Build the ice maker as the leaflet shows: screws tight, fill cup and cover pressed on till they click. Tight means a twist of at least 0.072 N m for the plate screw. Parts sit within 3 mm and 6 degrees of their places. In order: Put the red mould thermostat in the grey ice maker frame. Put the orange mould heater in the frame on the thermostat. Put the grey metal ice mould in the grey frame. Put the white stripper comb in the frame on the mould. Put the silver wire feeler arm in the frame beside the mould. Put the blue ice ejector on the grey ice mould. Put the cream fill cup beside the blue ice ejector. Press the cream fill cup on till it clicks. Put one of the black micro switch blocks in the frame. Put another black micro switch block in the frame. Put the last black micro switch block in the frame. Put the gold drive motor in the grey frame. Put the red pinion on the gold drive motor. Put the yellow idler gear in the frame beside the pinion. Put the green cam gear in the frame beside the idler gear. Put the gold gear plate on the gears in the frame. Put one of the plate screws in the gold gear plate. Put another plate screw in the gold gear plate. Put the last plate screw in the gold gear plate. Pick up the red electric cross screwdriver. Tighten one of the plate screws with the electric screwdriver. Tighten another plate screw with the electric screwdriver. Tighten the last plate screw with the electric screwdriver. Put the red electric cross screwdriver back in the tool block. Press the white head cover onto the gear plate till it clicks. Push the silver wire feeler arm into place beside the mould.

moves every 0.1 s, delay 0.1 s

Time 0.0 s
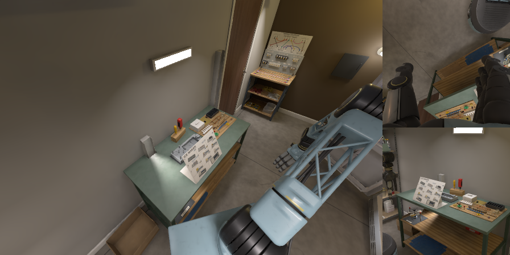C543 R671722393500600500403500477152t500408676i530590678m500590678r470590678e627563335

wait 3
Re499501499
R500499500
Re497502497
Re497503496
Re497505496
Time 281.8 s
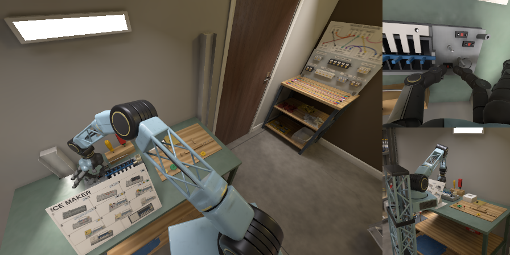C543 R355711367492599493417490445014t500489675i530625656m500527678r470627655e453578343

hold
hold
R500498500
R500497500
R500496500
R500497500
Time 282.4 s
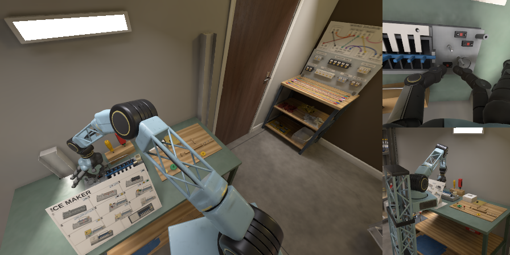C543 R355709368492599493417490445014t500489675i530625656m500527678r470627655e453578343

hold
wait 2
Rt500494500m500505500
hold
Rt500494500m500505500
Rt500493500m500505500
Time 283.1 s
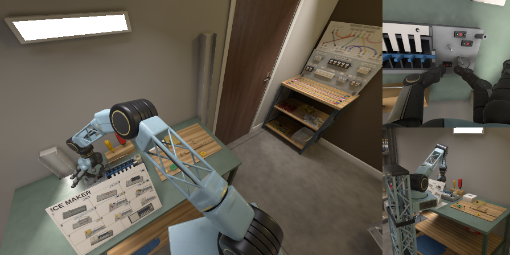C543 R355709368492599493417490445020t500486675i530625656m500530678r470627655e453577343

Rt500492500
Rt500492501
Rt500491501
Rt500491501
Rt500491501
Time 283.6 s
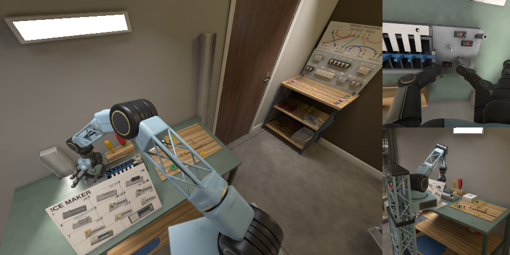C543 R355709368492599493417490445036t500475675i530625656m500534678r470627655e453577343

Rt500491500
Rt500492500
hold
hold
R501492500
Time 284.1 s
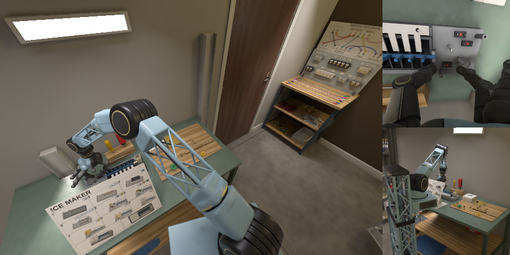C543 R355709367492599493417490445046t500465676i530625656m500534678r470627655e453577343

R503483501500501500500
R509471504500503500500
R518465508500507499500
R532465516500513499500
R544473520500518499500
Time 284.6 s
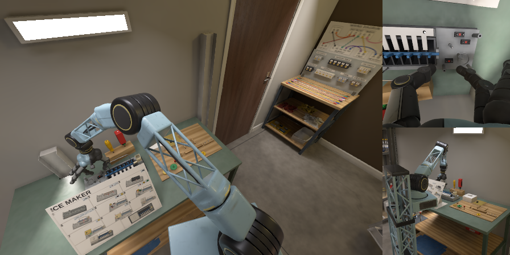C543 R360697370492600494414490451048t500463676i530625656m500535678r470627655e460566342

R545484521500520499500
R538492518500518499500
R526498513500514499500
R520499510500510499500
R522500509500512499500
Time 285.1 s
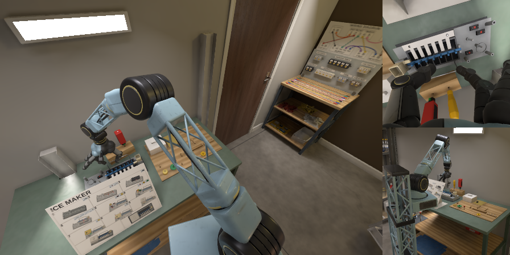C543 R377691378492600496403491477048t500463676i530625656m500535678r470627655e469555342

R530499511501517499500
R541499514501523499500
R550499514500528499500
R557500512500532499500
R559500509500533498500
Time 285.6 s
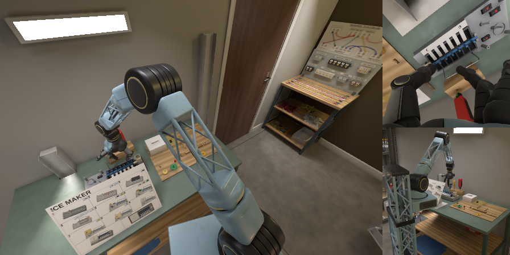C543 R397691385492600500402492516048t500463676i530625656m500535678r470627655e478545338

R559499503500533498500
R557499500499532498500
R550500497499528498500
R541500495500522498500
R528500494500515499500
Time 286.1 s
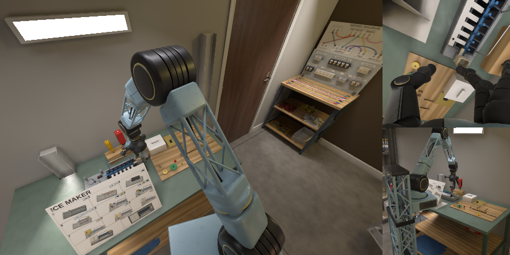C543 R425691386495600503424495565048t500463676i530625656m500535678r470627655e485535331

R521500495500511499500
R524501496499511499500
R531504494499514499500
R540510491500517499500
R547518490500519499500
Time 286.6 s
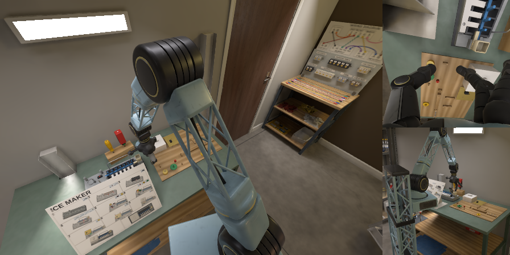C543 R439692383497600503442496581048t500463676i530625656m500535678r470627655e489530327

R542529491499516499500
R532535494499511499500
R518536496500506499500
R509531497500503500500
R504524498
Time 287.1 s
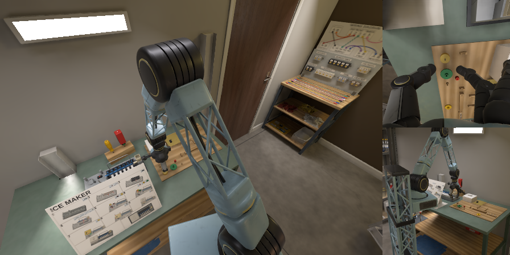C543 R455707379499600503460497592048t500463676i530625656m500535678r470627655e486536334

R502518500
R500511500
R500506499
R500502500
hold
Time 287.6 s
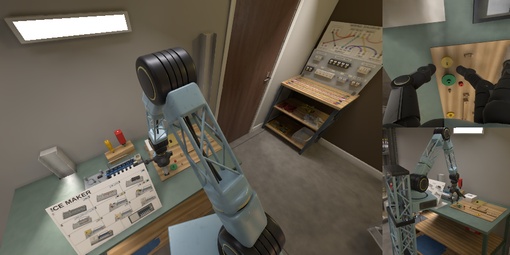C543 R456714379499600503461497592048t500463676i530625656m500535678r470627655e485539337

hold
hold
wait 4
R500506500r500501499
R500512501
R499517501
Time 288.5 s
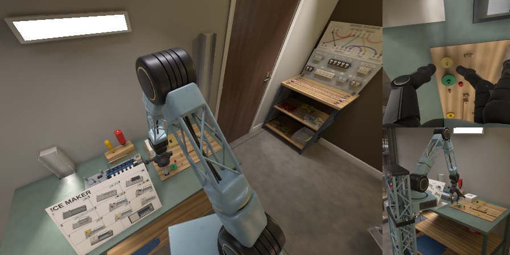C543 R456715379499600503461497592048t500463676i530625656m500535678r470627655e484540338

R499518501
R500516500
R500513500
R500508500
R500504500
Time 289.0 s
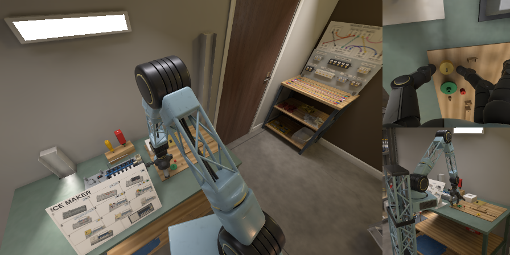C543 R456724379499600503461497592048t500463676i530625656m500535678r470627655e480546342

hold
R501501500
hold
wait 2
Rt500506500m500493500
Rt500510501
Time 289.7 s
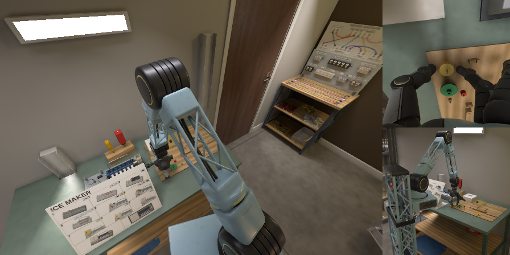C543 R456724379499600503461497592047t500464676i530625656m500534678r470627655e480547343

Rm500493500
Rm500493500
Rm500493500
Rm500493500
Rm500492499
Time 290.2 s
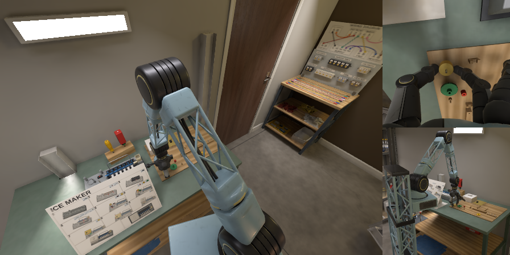C543 R456724379499600503461497592031t500470677i530625656m500525679r470627655e480547343

Rm500491498
Rm500489497
Rm500489497
Rm500489497
hold
Rm500489497
R500498500
R500490500
R499477500m500496498
R497463501m500495498
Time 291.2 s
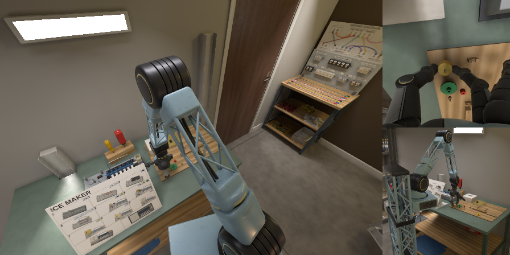C543 R456720379499600503461497592030t500469678i530625656m500523679r470627655e482543340

R493450501m500494497
R487441502m500491497
R477438502m500489496e511470461
R466441503
R455452505
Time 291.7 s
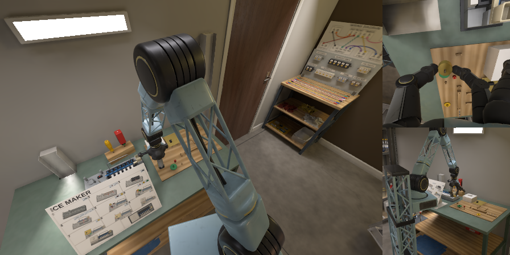C543 R449695380498600503461496592030t500469678i530625656m500523678r470627655e488531327

R450467507
R453482506
R462492505
R471497503
R478498503
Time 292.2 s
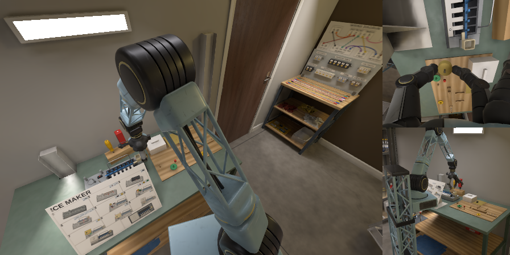C543 R427682383499600503461497592030t500469678i530625656m500523678r470627655e483530320

R475500502
R466500502
R452500501
R441500498
R434500492
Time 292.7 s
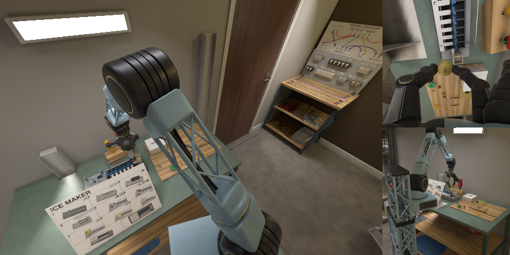C543 R406682384499600503461497592030t500469678i530625656m500523678r470627655e471538321

R432500487
R435500484
R442500482
R453499483
R466499485
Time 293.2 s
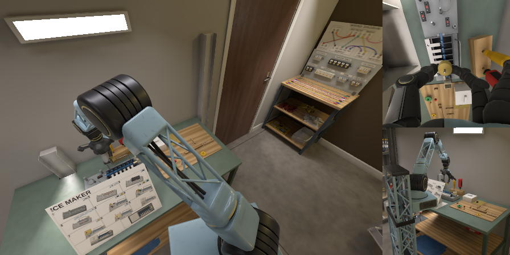C543 R377682377500600503461497592030t500469678i530625656m500523678r470627655e458549319

R476500489
R481500491
R477502489
R467504483
R458512478
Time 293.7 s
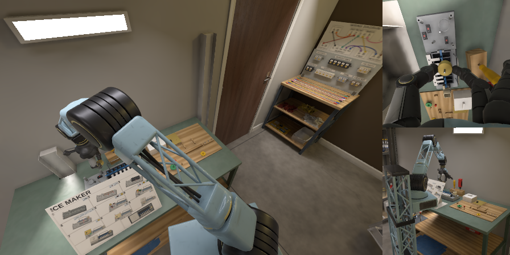C543 R361683370499600503461497592030t500469678i530625656m500523678r470627655e449557315

R453524476
R457534478
R468540484
R481539490
R491534496
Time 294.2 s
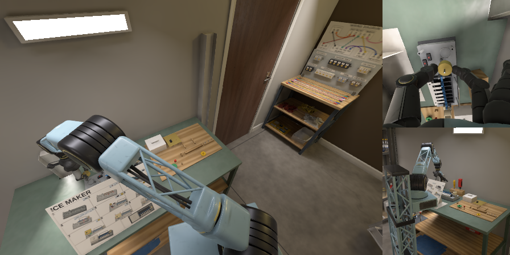C543 R344699360500600503461497592030t500469678i530625656m500523678r470627655e436576313

R496527499
R499521500
R501515500
R501508500
R501503500
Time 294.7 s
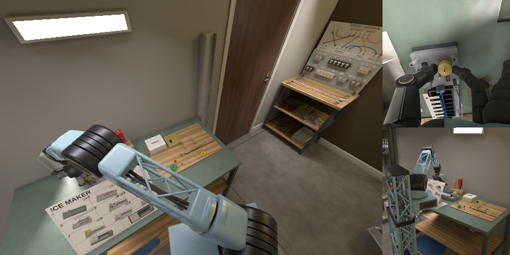C543 R342709360499600503461497592030t500469678i530625656m500523678r470627655e434582313

hold
hold
hold
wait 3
R500501500499500500500
R500503500498500499500
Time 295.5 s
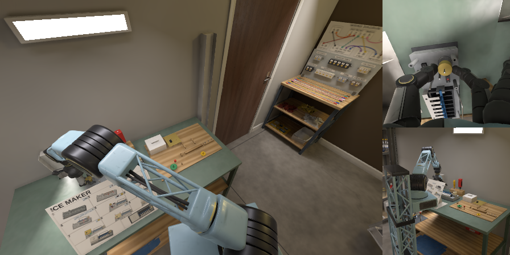C543 R342710360499600503461497592030t500469678i530625656m500523678r470627655e433583314

R500505501498500499500
R500506501498500499500
R500506501498499500500
R500506501498499500500
R500505501498500499500
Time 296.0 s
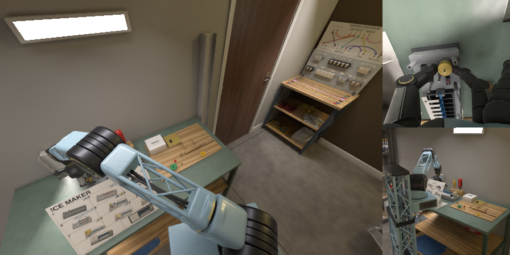C543 R342713360500600499460501592030t500469678i530625656m500523678r470627655e433587316

R500505500
R500504500
R501503500
R500501500
hold
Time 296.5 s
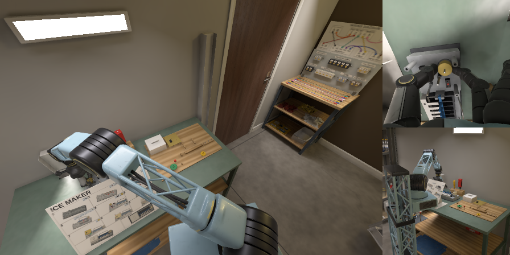C543 R342715360501600498460502592030t500469678i530625656m500523678r470627655e432589317

R500500500
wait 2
Rt500501500m500506499
Rt500501500m500505499
Rt500501500m500505499
Rt500500499m500507500
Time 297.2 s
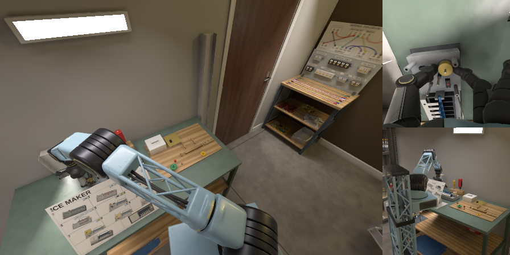C543 R342715360501600498460502592034t500469678i530625656m500527677r470627655e432589317

Rt500500499m500504501
Rt500500499
Rt500500501
Rt500500501m500499500
hold
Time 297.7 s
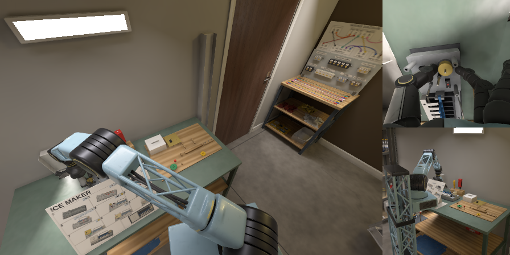C543 R342715360501600498460502592039t500468677i530625656m500531678r470627655e432589317

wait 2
R501499499
R501498498
R501494499
R500489500
R500485500
R501483500
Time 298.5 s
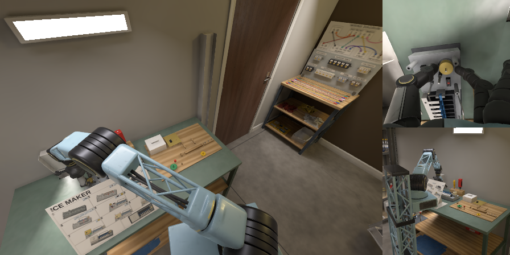C543 R342712360501600498460502592039t500468678i530625656m500531678r470627655e433587317

R501485500
R500488500
R500493500
R500496500
hold
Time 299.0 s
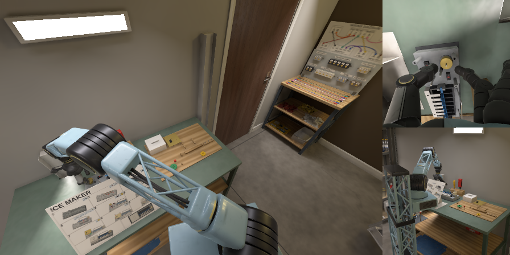C543 R342707360501600498460502592039t500468678i530625656m500531678r470627655e434584316

hold
R500499500
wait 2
R501500500
hold
Rt500518495m500510501
Rt500522492
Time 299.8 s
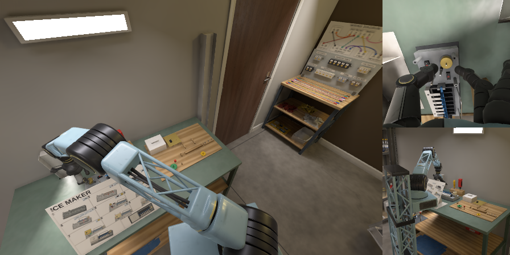C543 R342706360501600498460502592039t500468678i530625656m500531678r470627655e434583316

Rt500521492m500510501
Rt500518493m500509500
Rt500515494m500508500
Rt500514494m500508499
Rt500513494m500506499
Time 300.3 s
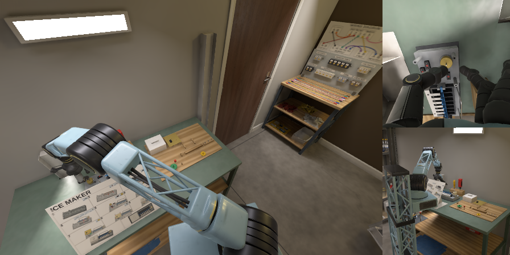C543 R342706360501600498460502592026t500494669i530625656m500544679r470627655e434583316

Rt500510496
hold
Rm500501500
hold
hold
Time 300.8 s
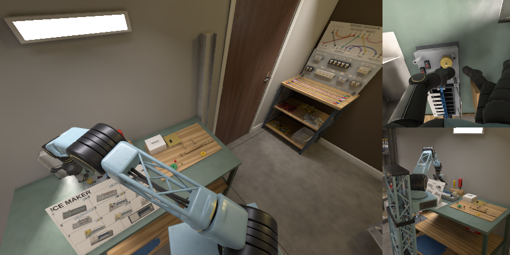C543 R342706360501600498460502592018t500508663i530625656m500550678r470627655e434583316

R501492500
R503483501
R511471503501498501500
R522466507501495501500
R538465512502492501500
R551470516503489501500e533447499
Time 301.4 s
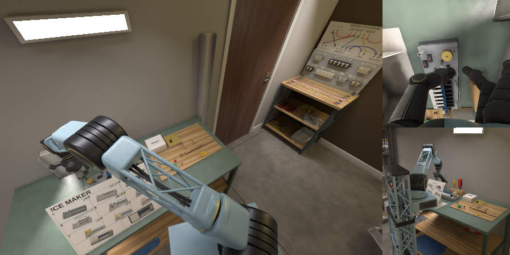C543 R348695362500600499456500590018t500508663i530625656m500550678r470627655e441569316

R560476519504486502500e538446501
R564482520504483503500
R567488522504481503500
R567492522504480503500
R566495521505480504500
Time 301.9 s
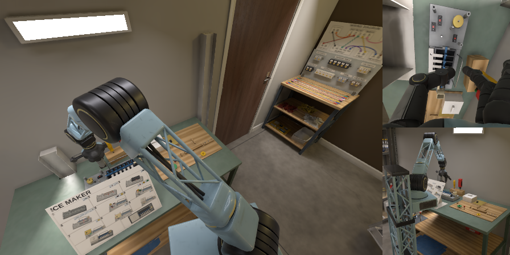C543 R375686371494600505436492576018t500508663i530625656m500550678r470627655e459548318

R564497520504480504500
R559499519503481504500
R551499517502483504500e539482516
R545500515502485503500e536486515
R544500515502485503500e535488515
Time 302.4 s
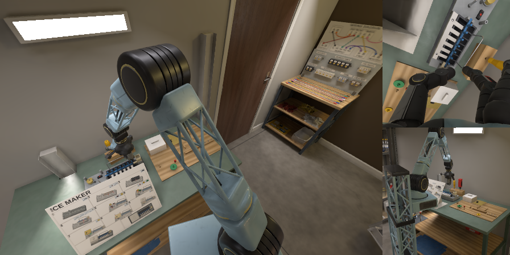C543 R405684380484598509415481549018t500508663i530625656m500550678r470627655e482533326

R547501516502484504500e537490515
R548501517501484505500e537491515
R548503516501484505500e538494517
R548504517501484505500e539497519
R549506517501484504500e539499520
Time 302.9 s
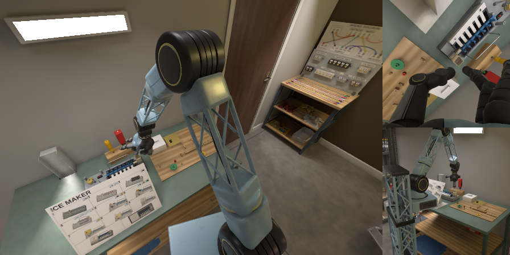C543 R428684388474596506407473523018t500508663i530625656m500550678r470627655e501528334

R549508516500485504500e537502521
R548510516500485504500e535505522
R550515517499486505500e532508523
R551520518499486505500e527512525
R552526518500486504500e523517528
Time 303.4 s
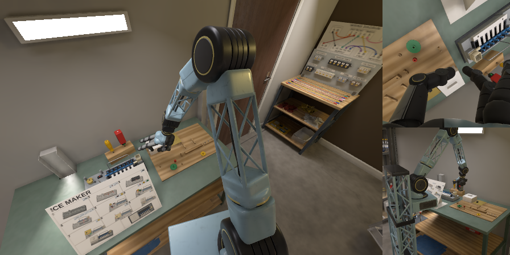C543 R456690397465594498407465496018t500508663i530625656m500550678r470627655e522531347

R549536517500488503500e526525535
R544543515500490503500e530532540
R533546512499493502500e527535539
R522544508500495501500e520534534
R511538503e512529527
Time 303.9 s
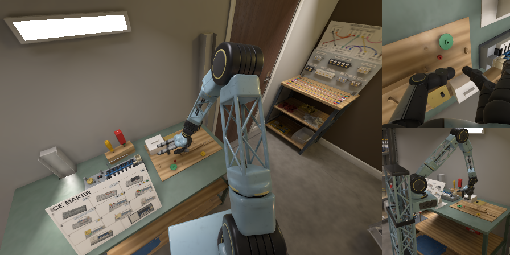C543 R475707403461591491411460481018t500508663i530625656m500550678r470627655e533543361

R505531501e507524520
R503523500500500500500e504518514
R501517499
R500510500
R500506500
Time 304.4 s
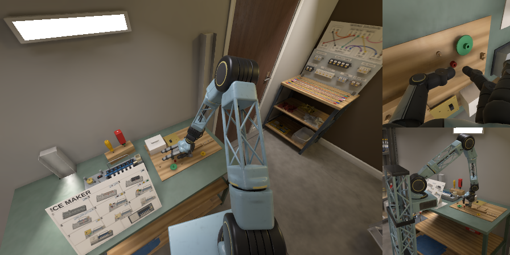C543 R479723404460591490411459479018t500508663i530625656m500550678r470627655e537555372

R500502500
hold
hold
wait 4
R497504499500500501500
R494507498
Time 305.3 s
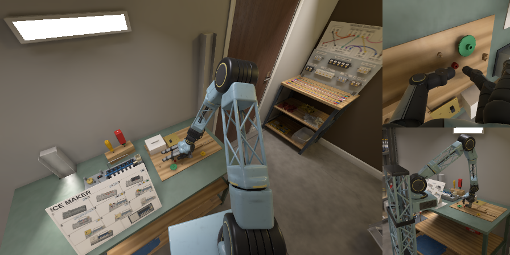C543 R479723404460591490411459479018t500508663i530625656m500550678r470627655e537556373

R495511498
R497510499500500501500
R499508500
R501505500
R500503500
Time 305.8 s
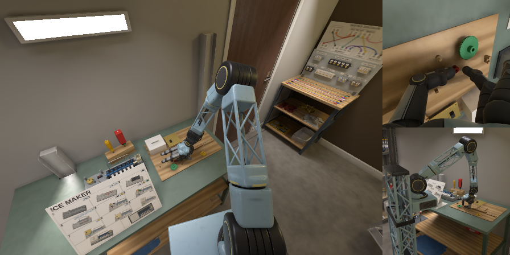C543 R477728404459591490412458479018t500508663i530625656m500550678r470627655e539560376

hold
R500500500t500499501
Rt500497502
Rt500495504
Rt500494504m500493500
Rt500494504
Rt500493505m500493500
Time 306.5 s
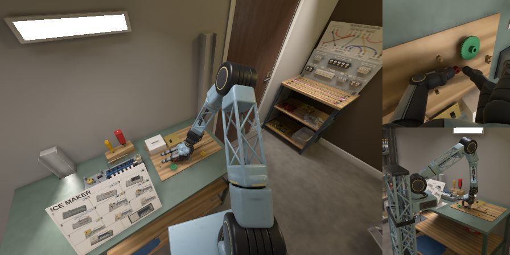C543 R477728404459591490412458479018t500508664i530625656m500549678r470627655e539560376

Rm500493500
Rm500494500
Rm500494500
Rm500494500
Rm500494500
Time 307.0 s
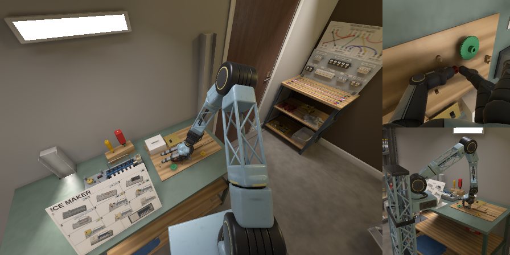C543 R477728404459590490412457479008t500507665i530625656m500538679r470627655e539560376

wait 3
Rt500494503
hold
Rt500495503
hold
Rt500497502
hold
Rt500498502
Rt500499502
Rt500500502
R500501500
R500496500
R499488500
R495476498t500499500
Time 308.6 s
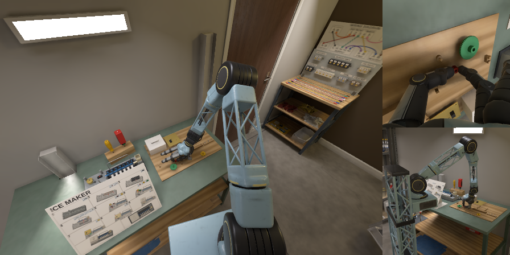C543 R477727404459591490412457479009t500506666i530625656m500538679r470627655e539560376

R489464496
R475458492500499500500t500501497e475467473
R461457488500498500500t500503495e466468471
R448464484500497499500t500504494
R442472482500496499500
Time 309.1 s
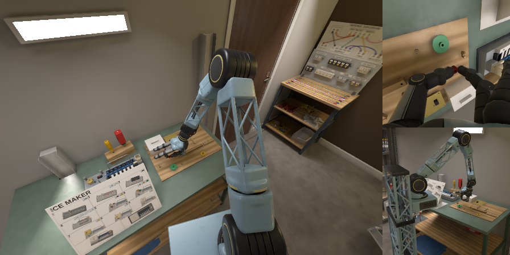C543 R465709400459591490412458477008t500506664i530625656m500537679r470627655e531547365

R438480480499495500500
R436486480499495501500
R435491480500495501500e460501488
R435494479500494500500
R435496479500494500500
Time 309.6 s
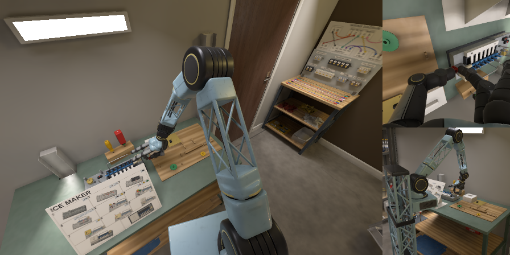C543 R430701389461591485415458469006t500508661i530625656m500537679r470627655e506543354

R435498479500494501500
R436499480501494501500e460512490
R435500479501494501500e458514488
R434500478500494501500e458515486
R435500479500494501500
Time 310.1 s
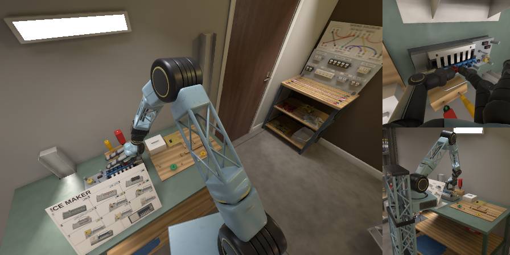C543 R401700380462591482418458461006t500508661i530625656m500537679r470627655e489547350

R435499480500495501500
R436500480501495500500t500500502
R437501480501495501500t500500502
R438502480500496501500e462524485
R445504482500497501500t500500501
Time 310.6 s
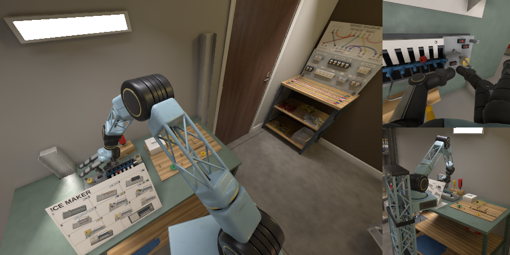C543 R368700369464591478422458453003t500508662i530625656m500534678r470627655e469557343

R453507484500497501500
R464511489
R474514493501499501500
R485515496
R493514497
